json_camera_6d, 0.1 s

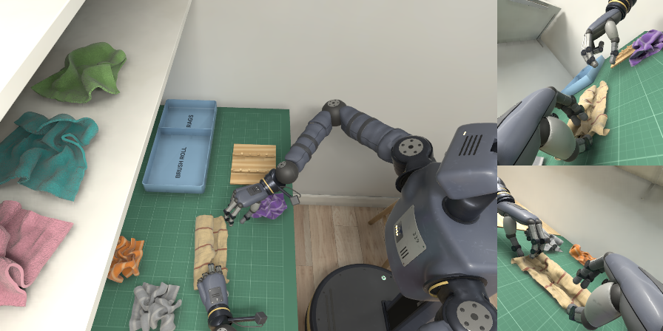R -38 176 1125, -41 78 47, -80 -7 -59, 32, tips 15 23 124, 24 70 126, 6 71 125, -10 40 66, -21 39 60. L -96 339 1056, -16 9 98, 22 97 -5, 22, tips 15 -29 124, 24 -65 125, 6 -66 125, -10 -40 66, -22 -39 59. Base. Camera 1840, 0 -63 -78
{"right": {"position": [-0.038, 0.176, 1.125], "rotation": [0.429, 0.619, -0.658, -0.804, -0.070, -0.591], "gripper": 0.032, "thumb": [0.015, 0.023, 0.124], "index": [0.024, 0.070, 0.126], "middle": [0.006, 0.071, 0.125], "ring": [-0.010, 0.040, 0.066], "little": [-0.021, 0.039, 0.060]}, "left": {"position": [-0.096, 0.339, 1.056], "rotation": [0.963, -0.209, 0.170, 0.220, 0.974, -0.050], "gripper": 0.022, "thumb": [0.015, -0.029, 0.124], "index": [0.024, -0.065, 0.125], "middle": [0.006, -0.066, 0.125], "ring": [-0.010, -0.040, 0.066], "little": [-0.022, -0.039, 0.059]}, "base": [0.000, 0.000, 0.000]}

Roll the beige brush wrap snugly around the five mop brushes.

{"right": {"position": [-0.038, 0.176, 1.125], "rotation": [0.429, 0.619, -0.658, -0.804, -0.070, -0.591], "gripper": 0.032, "thumb": [0.015, 0.023, 0.124], "index": [0.024, 0.070, 0.126], "middle": [0.006, 0.070, 0.125], "ring": [-0.010, 0.040, 0.065], "little": [-0.021, 0.039, 0.060]}, "left": {"position": [-0.093, 0.339, 1.055], "rotation": [0.976, -0.164, 0.144, 0.183, 0.975, -0.126], "gripper": 0.029, "thumb": [0.015, -0.024, 0.124], "index": [0.024, -0.070, 0.125], "middle": [0.006, -0.071, 0.125], "ring": [-0.010, -0.040, 0.066], "little": [-0.021, -0.039, 0.059]}, "base": [0.000, 0.000, 0.000]}
